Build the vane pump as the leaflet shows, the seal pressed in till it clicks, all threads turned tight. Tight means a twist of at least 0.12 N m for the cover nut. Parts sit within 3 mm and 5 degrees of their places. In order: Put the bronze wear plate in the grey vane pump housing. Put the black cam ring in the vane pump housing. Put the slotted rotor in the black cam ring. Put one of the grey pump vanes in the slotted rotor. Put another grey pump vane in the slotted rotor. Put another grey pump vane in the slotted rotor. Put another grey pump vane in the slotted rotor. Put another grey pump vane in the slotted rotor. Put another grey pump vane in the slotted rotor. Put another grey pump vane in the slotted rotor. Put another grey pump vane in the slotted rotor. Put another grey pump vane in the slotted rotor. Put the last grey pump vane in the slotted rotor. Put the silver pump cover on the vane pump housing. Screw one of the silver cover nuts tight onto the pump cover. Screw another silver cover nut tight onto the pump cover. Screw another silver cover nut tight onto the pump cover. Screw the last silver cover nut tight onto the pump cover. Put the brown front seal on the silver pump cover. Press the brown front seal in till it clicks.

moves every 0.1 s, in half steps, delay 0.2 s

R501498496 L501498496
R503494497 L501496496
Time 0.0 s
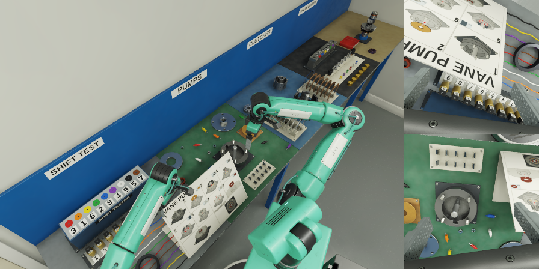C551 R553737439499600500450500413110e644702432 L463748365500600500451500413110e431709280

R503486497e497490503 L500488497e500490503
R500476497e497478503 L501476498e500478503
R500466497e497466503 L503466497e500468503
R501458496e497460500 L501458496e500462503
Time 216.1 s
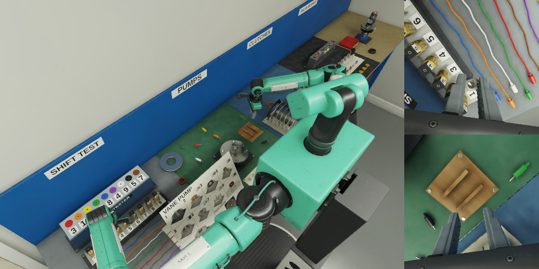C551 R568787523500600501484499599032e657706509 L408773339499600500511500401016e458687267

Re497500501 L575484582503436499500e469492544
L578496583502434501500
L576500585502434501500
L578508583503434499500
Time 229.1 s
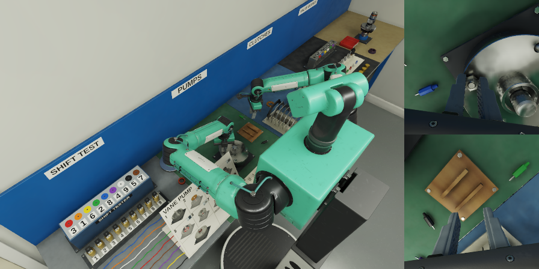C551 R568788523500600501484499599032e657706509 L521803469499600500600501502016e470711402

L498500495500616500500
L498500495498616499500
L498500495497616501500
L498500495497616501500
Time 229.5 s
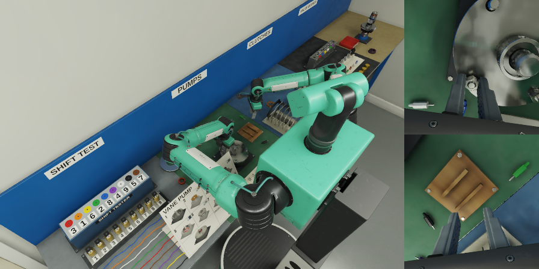C551 R568788523500600501484499599032e657706509 L521803469499600500569501427016e470708403

L498500495498616499500
L498500495500616500500
L498500495500616500500
L498500495497616501500
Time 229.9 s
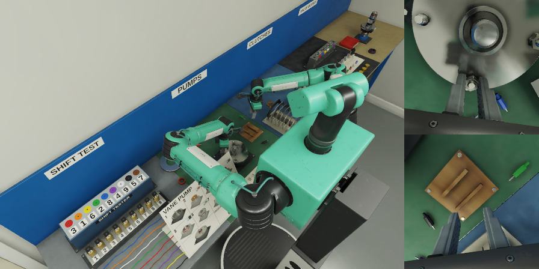C551 R568788523500600501484499599032e657706509 L521803469499600500492500400016e471706404

L498500495497616501500
L500500496499616502500
L500500496499616502500
L500500496498610499500
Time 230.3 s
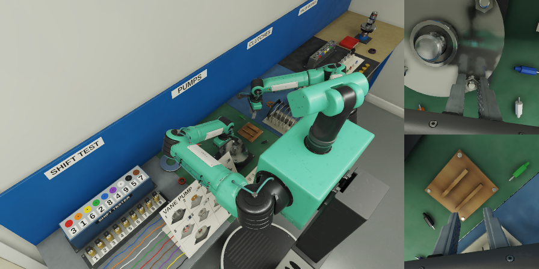C551 R568788523500600501484499599032e657706509 L521803469500600500421500439016e471704405

L500500496498570499500
L500500496499528502500
hold
hold
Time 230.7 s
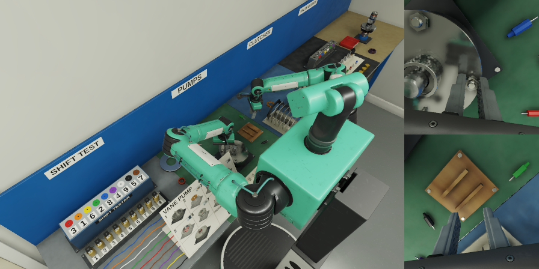C551 R568788523500600501484499599032e657706509 L521803469500600500400500506016e471703405

L500500496500482500511e505498504
L500500496500462500500
L499498497500428500500
L499498497500400500500
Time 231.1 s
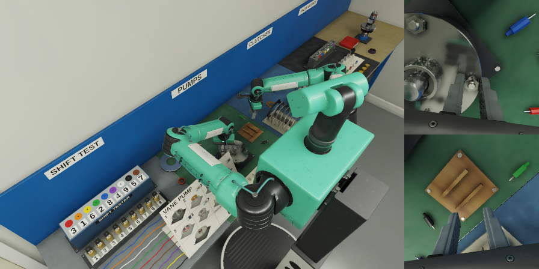C551 R568788523500600501484499599032e657705509 L521803469499600500400499504027e471702406

L499496497500386500500
L501496498502386501500
L501498498502384501500
L501498496500384500500
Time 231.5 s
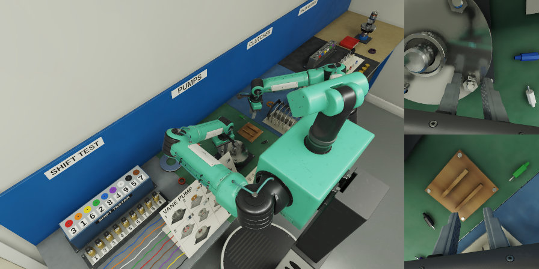C551 R568788523500600501484499599032e657705509 L521803469500600499417499444027e471703405

L499498497500384500500e501510498
L501498498502384501500
L501498498502384501500
L501498496500384500500
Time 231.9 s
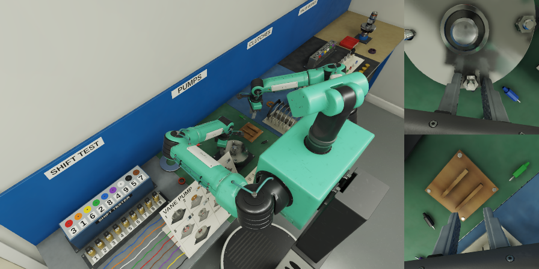C551 R568788523500600501484499599032e657705509 L521803469500600499486499401027e471705404

L499498497500384500500
L499498497502384501500
L500500496502384501500e501510498
L500498496502384501500
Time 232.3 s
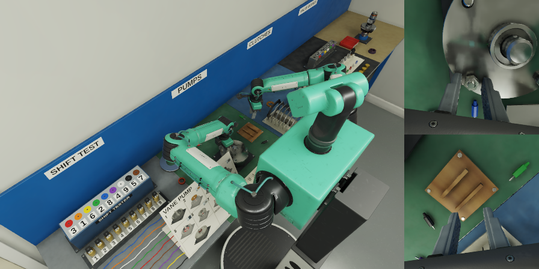C551 R568788523500600501484499599032e657705509 L521803469500600499564500423027e470708403

L501496498502384501500
L501498498500384500500
L499498497500384500500
L499498497500384500500
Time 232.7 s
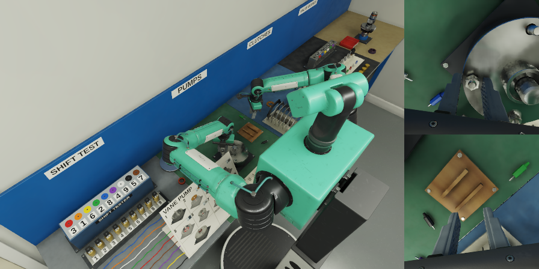C551 R568788523500600501484499599032e657706509 L521803469499600500600501496027e470710402

L501498496502384501500
L501498498502384501500e502516494
L500500496500384500500
L499498497500384500500
